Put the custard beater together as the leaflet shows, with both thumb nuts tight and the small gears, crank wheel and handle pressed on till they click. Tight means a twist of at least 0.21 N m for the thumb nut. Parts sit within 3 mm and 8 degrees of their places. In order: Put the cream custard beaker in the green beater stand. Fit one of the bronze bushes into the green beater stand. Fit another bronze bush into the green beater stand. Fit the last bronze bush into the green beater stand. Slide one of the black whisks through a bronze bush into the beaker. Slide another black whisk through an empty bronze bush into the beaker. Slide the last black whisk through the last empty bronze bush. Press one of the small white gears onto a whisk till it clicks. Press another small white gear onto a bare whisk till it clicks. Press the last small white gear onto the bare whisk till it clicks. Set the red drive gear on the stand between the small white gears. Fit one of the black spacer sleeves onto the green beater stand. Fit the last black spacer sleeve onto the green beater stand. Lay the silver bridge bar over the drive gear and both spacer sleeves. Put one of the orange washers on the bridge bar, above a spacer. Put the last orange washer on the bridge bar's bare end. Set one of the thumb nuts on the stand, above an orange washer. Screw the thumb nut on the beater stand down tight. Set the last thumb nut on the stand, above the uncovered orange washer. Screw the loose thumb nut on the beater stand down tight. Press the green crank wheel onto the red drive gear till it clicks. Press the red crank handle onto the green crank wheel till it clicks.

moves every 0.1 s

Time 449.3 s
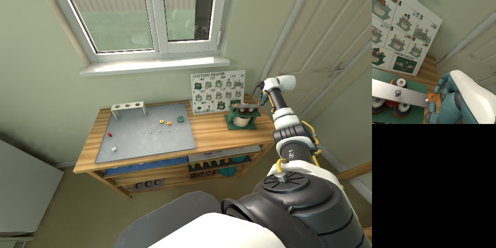C549 R614626409500600500527500596009t517529607i518563608m507545565r490542558l478541553e584586309 E475548

hold
hold
R499499498
R499501498
R499503498
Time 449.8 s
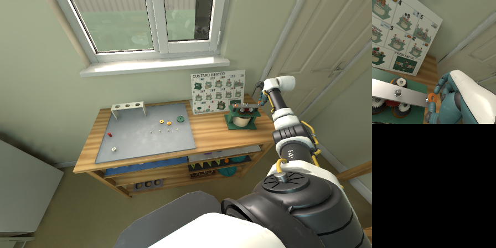C549 R614627410500600500527500596009t517529607i518563608m507545565r490542558l478541553e584586309 E475548

R499504498
R499504498
R499504498
R499504498
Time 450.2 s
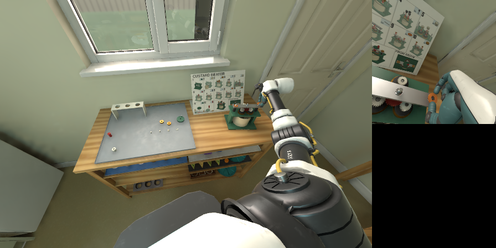C549 R614630410500600500527500596009t517529607i518563608m507545565r490542558l478541553e583587309 E475548

R499503498
R499503498
R499503498
R499502498
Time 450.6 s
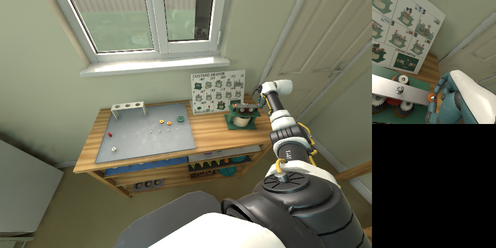C549 R614632410500600500527500596009t517529607i518563608m507545565r490542558l478541553e582588309 E475548

hold
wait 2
Rt500501499i500498499
Rt500500499i500499500
Rt500498500i500502500
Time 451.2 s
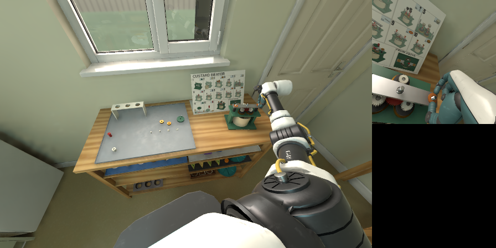C549 R614632410500600500527500596010t518529607i518563608m507545565r490542558l478541553e582588309 E475548

Rt500495501i500505500
Rt499495500i499506500
Rt499497500m500499504r500499504l500500502
R498498497m500499507
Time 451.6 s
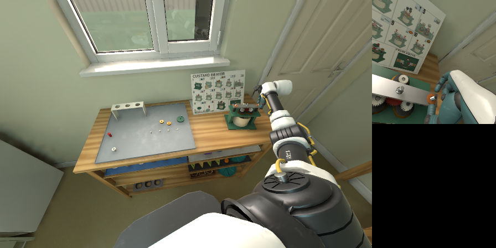C549 R614632410500600500527500596017t517524607i517569608m507544566r490541558l478541553e582588309 E475548

Rm500499507l501497504
R499493498m500500505r500500502l501498503
R500484499r500500502l501499504
R498473498500499500500m500500502r500500502
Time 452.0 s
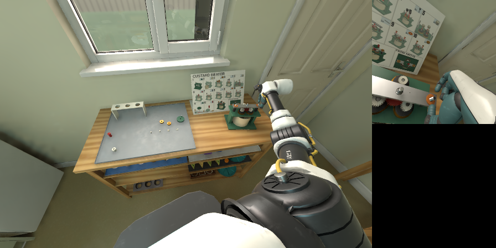C549 R614630410500600500527500596017t517524607i517569608m507544573r490541563l479539557e583587309 E475548

R495463497500497500500r500500502
R494467497500497500500r500500502l500500501
R496481497r500500502
hold
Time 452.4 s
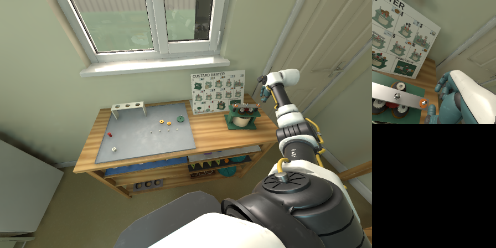C549 R613619410500600500524500597017t517524607i517569608m507543574r490540565l479539559e586583309 E475548

hold
hold
hold
Rt501498504i500504506m499500504
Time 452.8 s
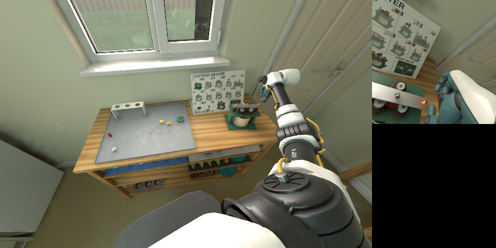C549 R613619409500600500524500597017t517524607i517569608m506543574r490540566l478539559e586583309 E475548

Rt501489513i500515515m499505522
Rt500476517i502527516m498528543
Rt499469512i506529509m499552544
Rt499476504i505517502m500551527
